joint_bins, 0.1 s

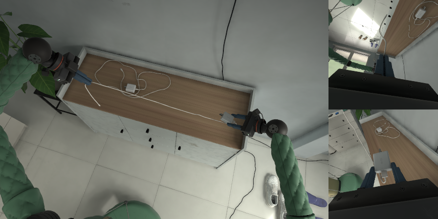R joints 82 72 -75 97 136 -64 119, 780 -407 982, 19 82 -55, 98 -22 0, 44. L joints 99 56 -58 106 122 -93 -21, 663 231 1249, 7 -57 -82, 99 12 0, 2. Torso joints 506. Camera 321 -218 2011, 37 14 -92, 29 -96 -2

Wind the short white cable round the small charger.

128 128 128 128 128 128 128 79 128 128 128 128 128 128 128 7 128
